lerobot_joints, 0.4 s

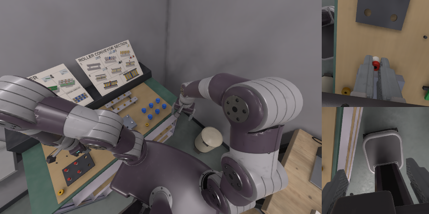R joints -38 19 9 110 0 43 38, 347 36 1062, 0 0 -100, 0 -100 0, 94. L joints 107 13 23 122 -1 22 -132, -28 467 990, 0 0 -100, 43 90 0, 12. Torso joints 764. Base. Camera 6 29 1628, 51 21 -83, 38 -92 0
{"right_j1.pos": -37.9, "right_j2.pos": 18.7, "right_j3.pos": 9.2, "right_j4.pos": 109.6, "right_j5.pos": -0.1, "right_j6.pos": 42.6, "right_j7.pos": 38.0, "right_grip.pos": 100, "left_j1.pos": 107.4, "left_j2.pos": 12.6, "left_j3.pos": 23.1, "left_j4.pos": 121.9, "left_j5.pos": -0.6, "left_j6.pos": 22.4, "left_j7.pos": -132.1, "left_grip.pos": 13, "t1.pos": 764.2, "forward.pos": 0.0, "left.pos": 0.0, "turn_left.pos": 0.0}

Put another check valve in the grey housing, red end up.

{"right_j1.pos": -37.9, "right_j2.pos": 18.7, "right_j3.pos": 9.2, "right_j4.pos": 109.5, "right_j5.pos": 0.0, "right_j6.pos": 42.6, "right_j7.pos": 38.0, "right_grip.pos": 100, "left_j1.pos": 89.6, "left_j2.pos": 7.9, "left_j3.pos": 21.7, "left_j4.pos": 124.9, "left_j5.pos": 0.3, "left_j6.pos": 26.0, "left_j7.pos": -115.3, "left_grip.pos": 0, "t1.pos": 764.2, "forward.pos": 0.0, "left.pos": 0.0, "turn_left.pos": 0.0}
